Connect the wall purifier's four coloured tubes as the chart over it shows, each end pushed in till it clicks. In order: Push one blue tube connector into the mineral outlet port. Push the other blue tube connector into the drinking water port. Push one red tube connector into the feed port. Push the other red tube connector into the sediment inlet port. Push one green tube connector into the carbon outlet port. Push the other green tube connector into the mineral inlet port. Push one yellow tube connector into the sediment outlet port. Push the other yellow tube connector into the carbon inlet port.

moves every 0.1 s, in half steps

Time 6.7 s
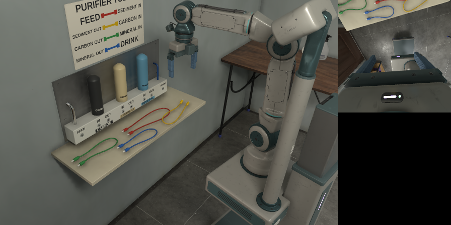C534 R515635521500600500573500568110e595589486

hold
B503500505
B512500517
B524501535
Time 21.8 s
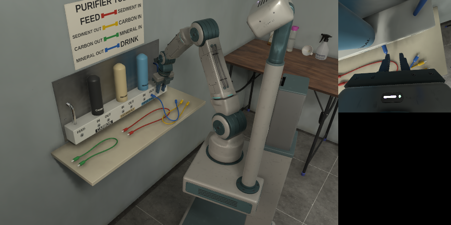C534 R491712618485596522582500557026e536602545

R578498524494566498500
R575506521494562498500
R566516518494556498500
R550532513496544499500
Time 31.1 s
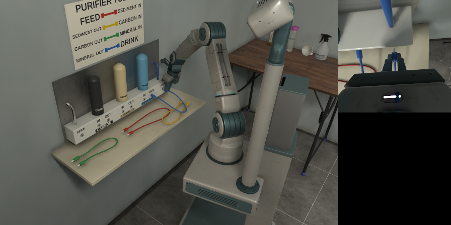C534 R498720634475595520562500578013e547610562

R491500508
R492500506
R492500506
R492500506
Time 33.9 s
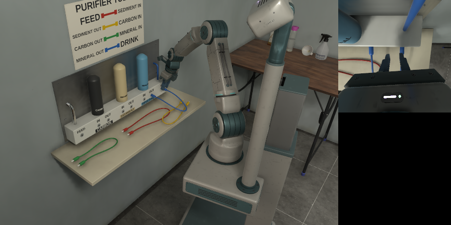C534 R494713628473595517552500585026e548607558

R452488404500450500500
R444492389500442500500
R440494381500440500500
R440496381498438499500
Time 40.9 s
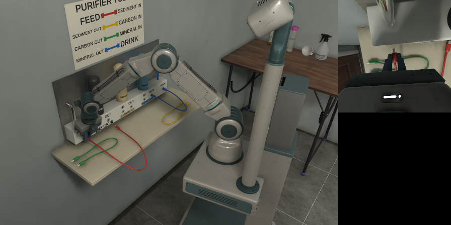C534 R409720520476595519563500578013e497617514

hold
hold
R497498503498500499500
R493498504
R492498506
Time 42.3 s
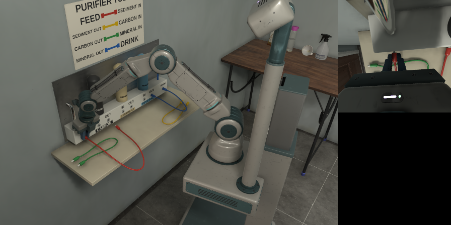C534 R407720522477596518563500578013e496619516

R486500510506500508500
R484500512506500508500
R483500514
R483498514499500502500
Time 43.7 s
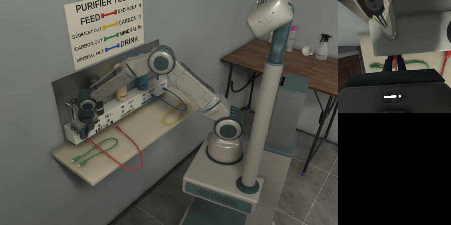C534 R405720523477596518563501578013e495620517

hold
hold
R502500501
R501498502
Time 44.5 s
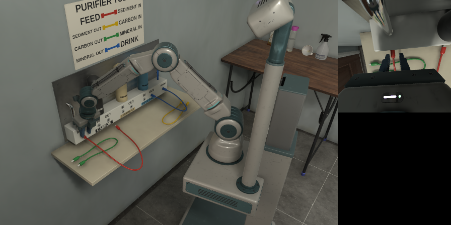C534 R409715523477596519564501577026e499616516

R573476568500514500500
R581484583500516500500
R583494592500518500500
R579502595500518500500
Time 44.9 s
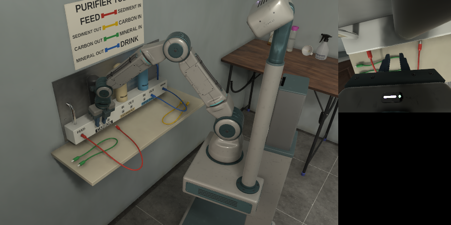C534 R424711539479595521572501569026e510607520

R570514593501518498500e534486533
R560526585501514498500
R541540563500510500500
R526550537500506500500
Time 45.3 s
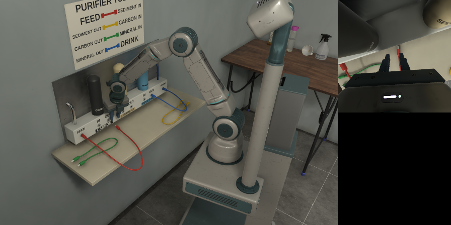C534 R437716556481595523579501561026e515606527

R510546516
R505536506501502498500
R500516500
R500506500
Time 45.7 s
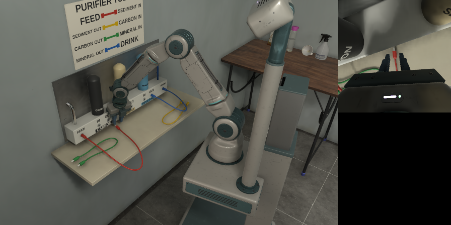C534 R438724558482596524580500560026e512608528

hold
hold
R500514500501498502500
R500528500501496502500
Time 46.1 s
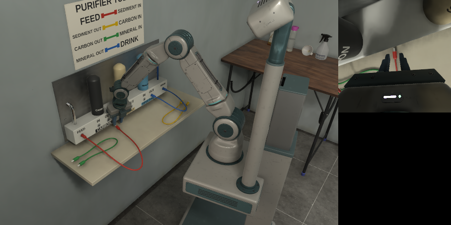C534 R438726559481595524579501561026e511609528

R500536500
R499534502500496500500
R500530500
R500524500
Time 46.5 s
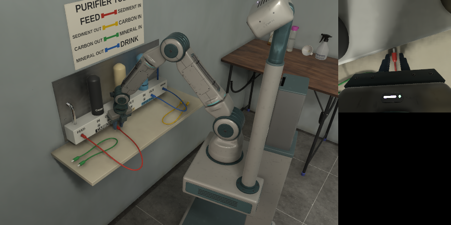C534 R438732559481595524578501562026e508612528

R501514498
R500508500
hold
hold
R500504500500500500474
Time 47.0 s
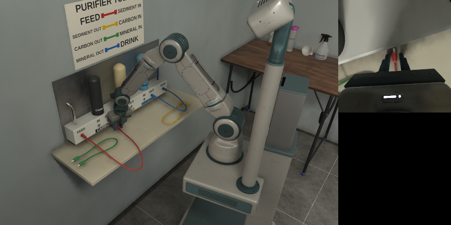C534 R438733559480595524578500562026e506612528

hold
hold
hold
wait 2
R505486497
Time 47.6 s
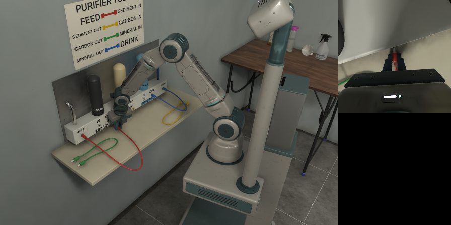C534 R438733559481595524578500563013e506612528

R512466495500498500500
R531444501500488500500
R549436511500480500500
R560444523500474500500
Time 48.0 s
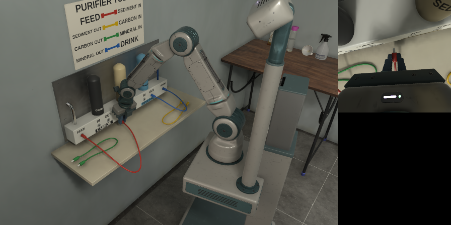C534 R445722560478595522572500570013e516606528

R555460532498474499500
R537484543499480498500
R516502549500488500500
R498510541
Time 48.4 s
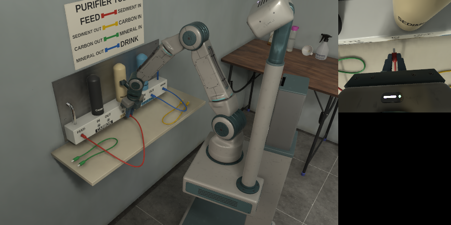C534 R452720568476595519562500578013e526602534

R487508528500498500500
R490504514
hold
hold
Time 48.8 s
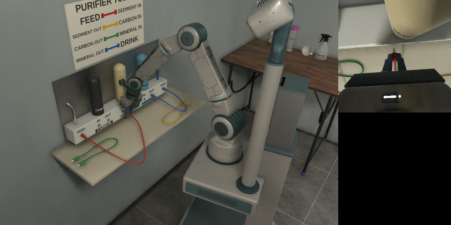C534 R450720571476595519562500578013e524604537

hold
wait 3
R495498503
R493498504
R490498505
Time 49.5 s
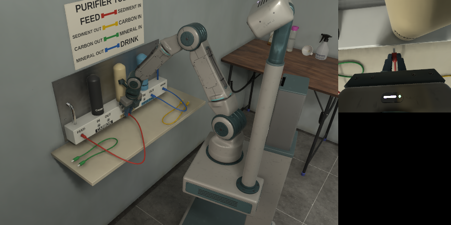C534 R449720571476595519562500578013e524604537

R491500508
R491500508
R492500506
R492500506
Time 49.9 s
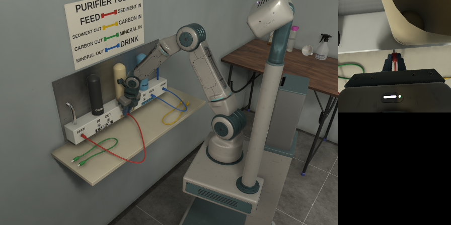C534 R448720572476595519562500578013e523605538

R490500505
hold
hold
hold
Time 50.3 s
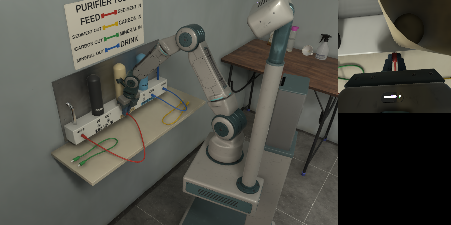C534 R447720573476595519562500578013e523606539

R492500506505498506500
R487502509506498508500
R484502512506500508500
R481500513
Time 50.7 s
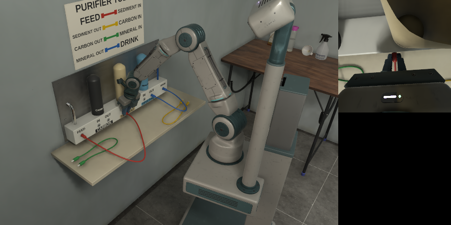C534 R446720573474594521562500578013e522606538

R482500511500500500500
R487498509495500496500
R493498504
R498500499
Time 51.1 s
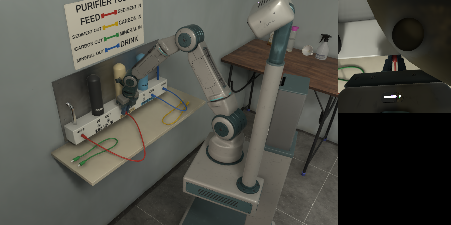C534 R445720574476595519562500578013e522607540

R501500498501498502500
R503500497
hold
hold
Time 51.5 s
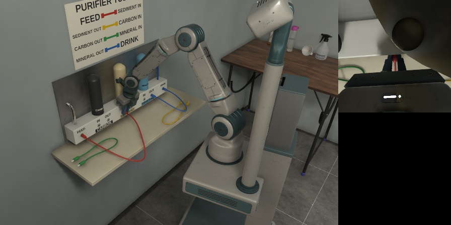C534 R445720574475595519562500579013e522606539

R503500497500500500513
hold
hold
hold
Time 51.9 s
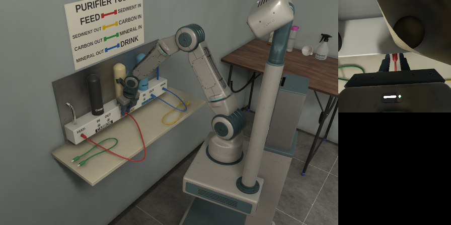C534 R446720574475595519562500579026e522606539

R501496498
R504482493
R505468485500496500500
R497464470500486500500
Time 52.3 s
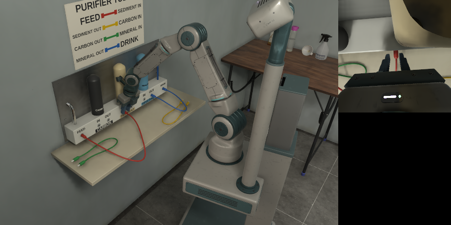C534 R446716571475595519560500580026e524604538

R484472451501472498500
R467482429500458500500e507496504
R456488411500446500500e499504510
R449492401500440500500e490510514
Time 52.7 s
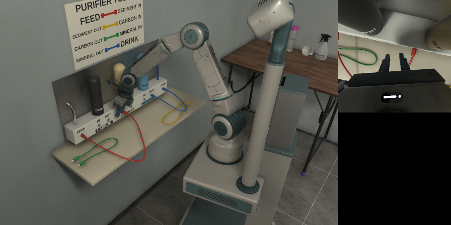C534 R440712556471595510532500595026e526603538

R443494393500434500500
R444494389500432500500
R446496389500434500497
R446498389498434499497
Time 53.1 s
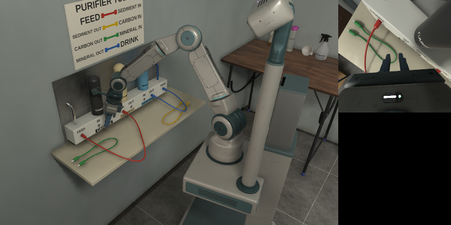C534 R428711534469595496486499599023e521607540

R446500389498434499500
R445502391498432501500
R448504390499434502500
R450506397500436500500
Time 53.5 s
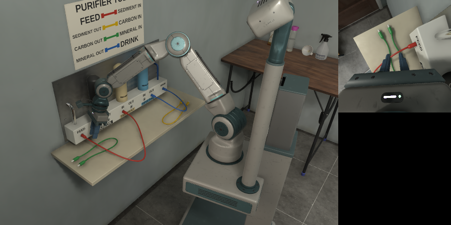C534 R418712511475595482442500582023e510616543

R455508402500442500500
R459512416499448502500
R467520429499456502500e445556496
R477536451500470500500
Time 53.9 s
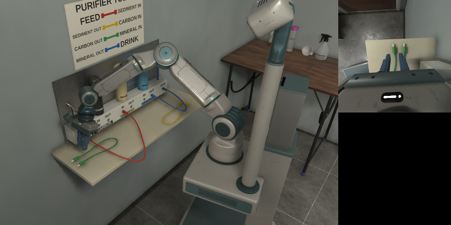C534 R410715495482595474418500557023e498627542

R486548471500482500500
R495546484
R497534495499496502500
R500518500
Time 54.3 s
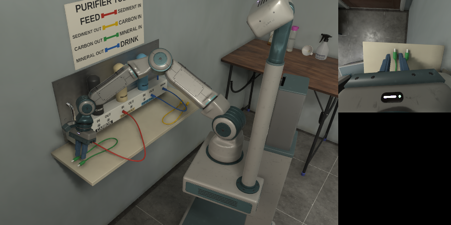C534 R408723492484595473414500551023e493633542

hold
hold
hold
R502512501498504499500
R501526502499508498500
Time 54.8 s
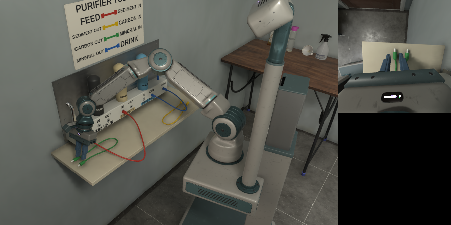C534 R409724492483595473415500552023e492634542

R501536502501508498500
R501536502500506500500
R501532502
R501524502500502500500
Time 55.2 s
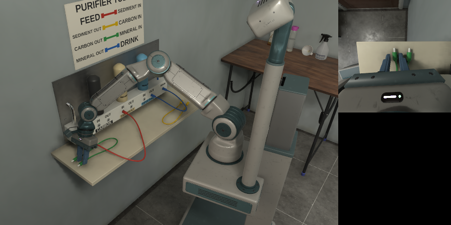C534 R409731493483595474417501556023e491636542

R500514500
hold
R500502500
R500502500500500500477
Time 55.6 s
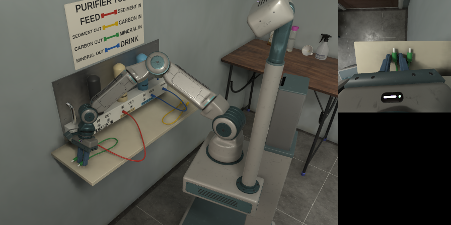C534 R409733493483595474417500556023e490637541

hold
hold
hold
hold
hold
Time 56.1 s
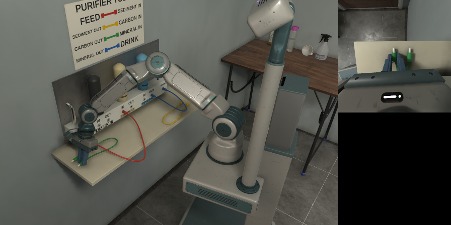C534 R409733493483595474417500556013e490637541

R502482501
R504458501
R510426503500498500500
R515406505502498499500
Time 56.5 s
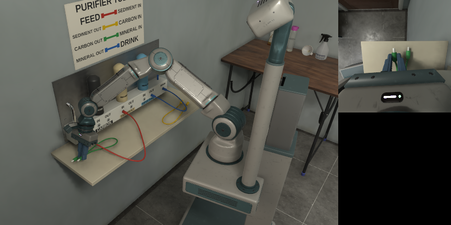C534 R410723493483595474417500556013e493633542

R521392506502498499500e541450502
R525388506502498499500
R527388508501496498500
R525388506501496498500
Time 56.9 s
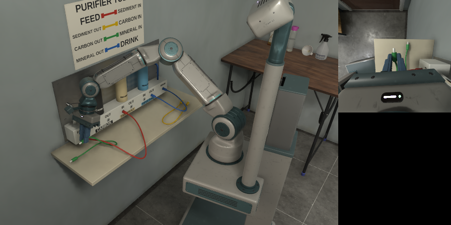C534 R415700494484595475416500554013e502622542

R525390508503496497500
R527390508
R527388508502498499500
R527388508502498499500
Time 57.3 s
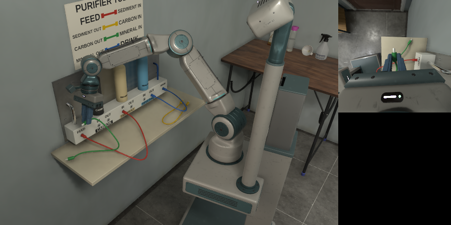C534 R420677496485596476415500553013e511613539

R525388508502496499500e531474489
R525390508
R527390508501498496500
R527388506501498496500
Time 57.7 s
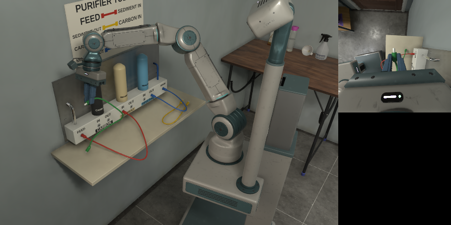C534 R426654498487596477414500551013e517607536

R525390508502496499500
R526390510502498499500
R531392516
R534396525501504498500
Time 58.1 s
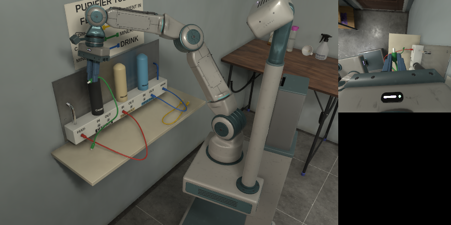C534 R432632500488597478414500550013e520604531

R538410545500512500500
R543428565498520501500
R545460585494528505500e566476522
R543492597492534506500e585472524
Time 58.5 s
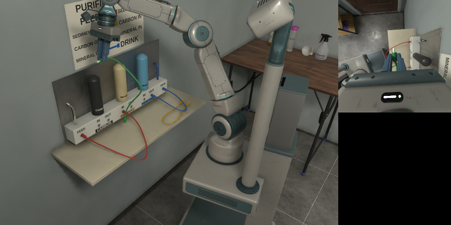C534 R440620514482596478423500563013e529600532

R540524600492538506500e594470514
R537542597494538506500
R536560588496538505500
R534572580497538503500
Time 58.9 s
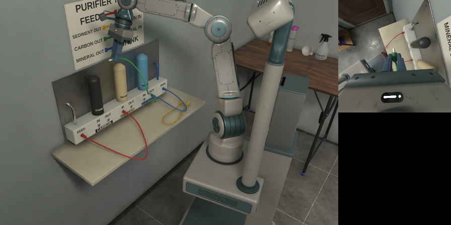C534 R448629533472594480442501582013e547594532

R534586567499538502500
R534594554502538501500
R534602538502534499500
R532606525501532496500
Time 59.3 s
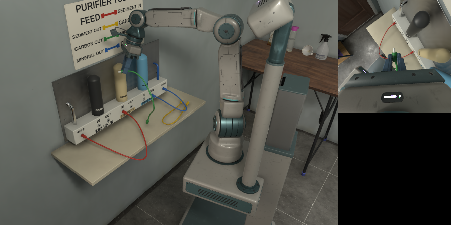C534 R454649543468594487464500593013e555591521

R529610515502530494500
R527610508502528492500
R521610500502528492500
R515612500502532494500
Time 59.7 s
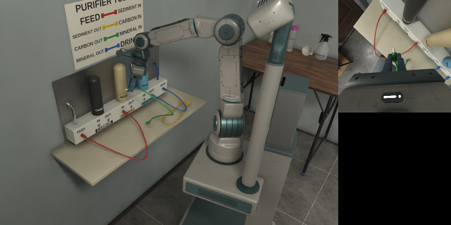C534 R459672545471595495485501599013e556590518

R506614502502536494500
R495612503501540496500
R478608504501544498500
R463604503501550498500
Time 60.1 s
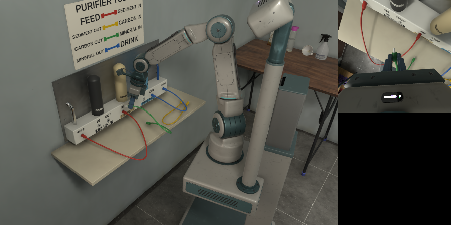C534 R457695545473596503514501599013e549593528

R448596507500554500500
R437588508501554502500
R434574509503552503500
R436562510503548503500e411538502
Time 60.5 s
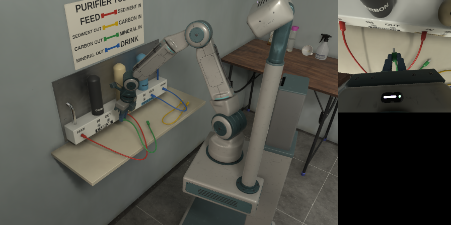C534 R445713547476596514549500587013e530600534

R443548516503538503500
R450538520503528503500
R459522519501516502500
R470512516501508502500
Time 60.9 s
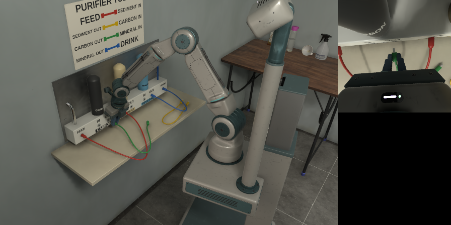C534 R435720550477595519563500577013e517607535

R485504514
hold
hold
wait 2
R496498501
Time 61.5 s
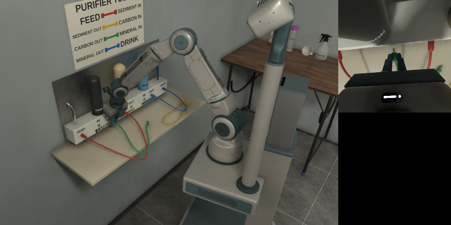C534 R434720551476595519564500577013e516608536

R493498504500498500500
R492498506
R493500508
R491500508
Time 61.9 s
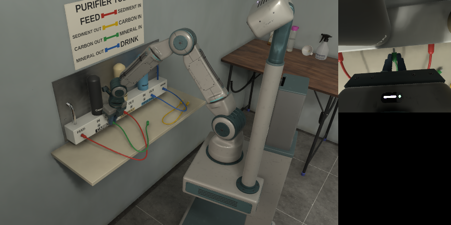C534 R433720552476595519563500578013e515609536

R491500508
R492498506
R489500507
hold
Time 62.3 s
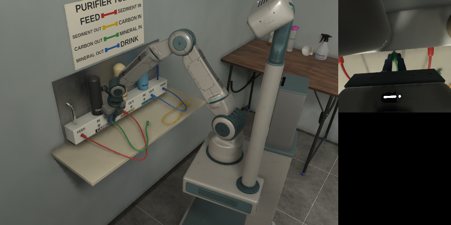C534 R431720553477595519563500577013e514610537

hold
hold
R492502506503500505500
R486502510504500507500
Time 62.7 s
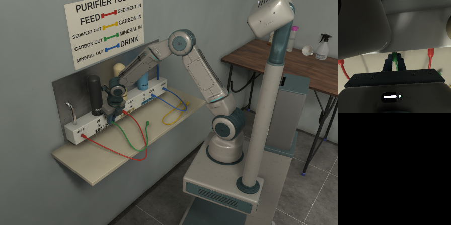C534 R431720554476595520563500577013e514610537

R484502512506500508500
R481502513
R484500510500500500500
R489498509495500494500
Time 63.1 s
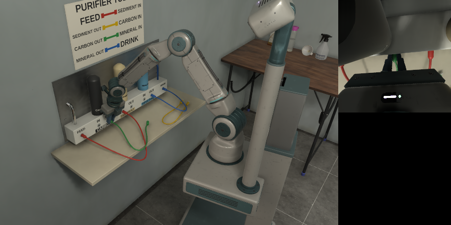C534 R430720554476595520564500577013e513610537

R492498506495500496500
R496500501
R500500500
R501500498
